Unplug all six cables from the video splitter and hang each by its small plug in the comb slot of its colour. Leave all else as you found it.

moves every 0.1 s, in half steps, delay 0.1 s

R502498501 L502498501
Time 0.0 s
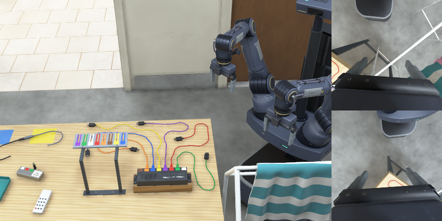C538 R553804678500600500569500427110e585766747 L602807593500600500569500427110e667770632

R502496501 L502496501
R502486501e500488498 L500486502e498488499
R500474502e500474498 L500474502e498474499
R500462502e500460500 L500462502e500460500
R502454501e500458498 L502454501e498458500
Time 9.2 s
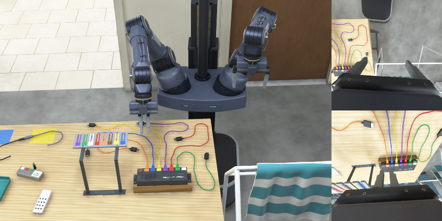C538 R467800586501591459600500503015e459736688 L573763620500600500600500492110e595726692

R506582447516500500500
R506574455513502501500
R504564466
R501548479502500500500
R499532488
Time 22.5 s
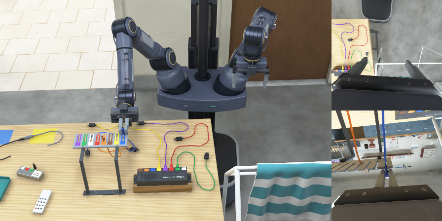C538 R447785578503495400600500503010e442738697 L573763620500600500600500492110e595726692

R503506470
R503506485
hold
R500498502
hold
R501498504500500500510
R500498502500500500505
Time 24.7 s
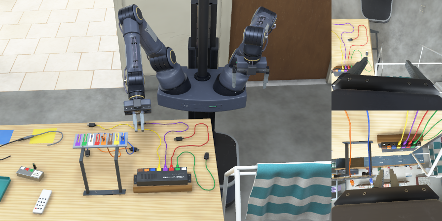C538 R464796591510551415599501512015e451728708 L573763620500600500600500492110e595726692

R540532485540500503500
R537532481540504503500e523520439
R535532475540506503500e525526429
R530532468540508503500e531534421
R527532467540508503500
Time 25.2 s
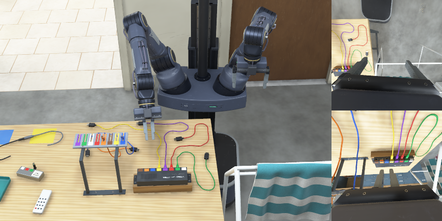C538 R473804585507578438600499510015e458733693 L573763620500600500600500492110e595726692

R529534467540508503500
R527540465536508504500
R523548466531508503500
R516556470521506501500
R507554478511502502500
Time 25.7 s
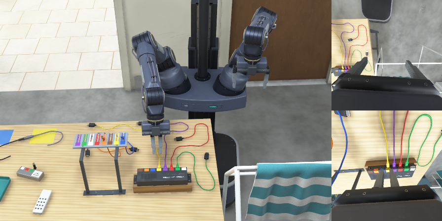C538 R480815576501594465600500503015e468748672 L573763620500600500600500492110e595726692

R500532490
hold
hold
R500498502
R500502500
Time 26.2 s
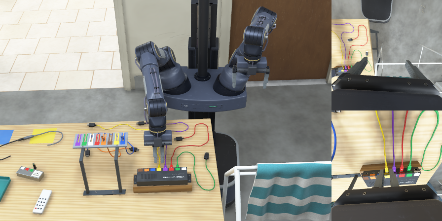C538 R481821573500595467600500502015e469751669 L573763620500600500600500492110e595726692

R501514496
R500528492
R500534490
R500532490
R499518494
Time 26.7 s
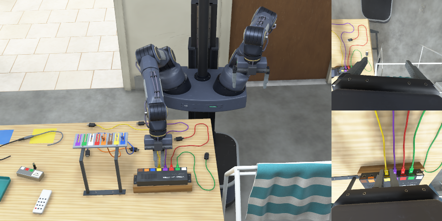C538 R481827571500595467600500502015e469755666 L573763620500600500600500492110e595726692

R500508500
hold
R500498502500500500485
hold
R500498502
hold
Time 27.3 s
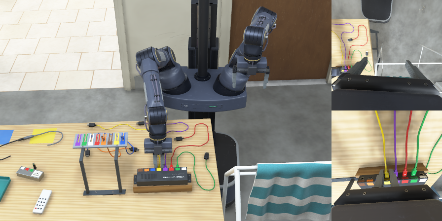C538 R481829571500595468600500502014e469756666 L573763620500600500600500492110e595726692

hold
hold
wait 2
R501496520
R500496537498500499500
R493486543489498498500
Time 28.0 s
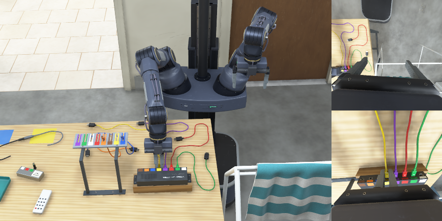C538 R481829573501594467600500502010e468753668 L573763620500600500600500492110e595726692

R485474534479496499500
R480466529470494497500
R479462532466494496500
R475458534464494496500
R475456534462492496500
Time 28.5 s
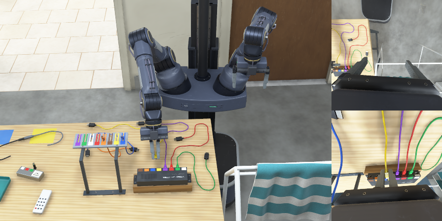C538 R476820582505583444600499507010e460738684 L573763620500600500600500492110e595726692

R473456535462492496500
R472456531462494496500
R469456528463496498500
R465454527461498499500
R463454525462498496500
